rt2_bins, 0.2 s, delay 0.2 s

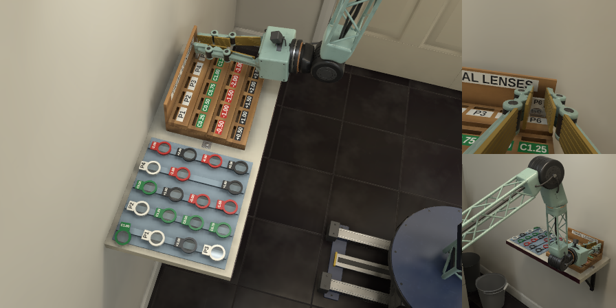R 1016 -153 84, 99 -1 -14, -1 -100 0, 22. Base. Camera 784 750 1146, 7 -48 -87, -97 -24 6

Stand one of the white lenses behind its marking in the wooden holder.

0 128 128 127 128 128 128 236 128 128 128
